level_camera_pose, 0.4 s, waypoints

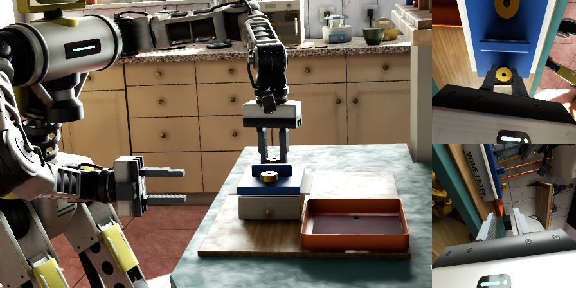R -95 385 1333, 98 0 -18, 1 -100 1, 40. L 98 371 1432, 0 100 0, -93 0 36, 30. Base. Camera 469, -1 22 97, 100 6 0
R476596583598500482501400501040 L524593608500600500407500536030 B500500500

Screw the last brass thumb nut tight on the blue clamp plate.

R476596583598500482500400501040 L524593608500600500453500588000
